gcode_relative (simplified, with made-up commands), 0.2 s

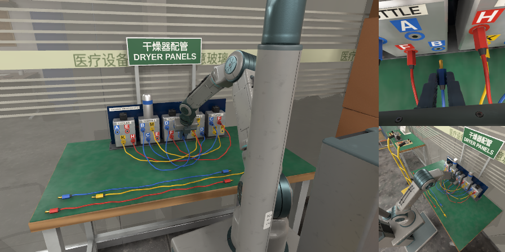R 704 -42 61, 50 -7 -86, -15 -99 0, 14. Camera -305 373 535, 85 -38 -36, -41 -91 1

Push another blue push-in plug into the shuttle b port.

G91 G1 X9.9 Y1.0 Z-8.9 A0.0 B0.3 C0.6 S0.0
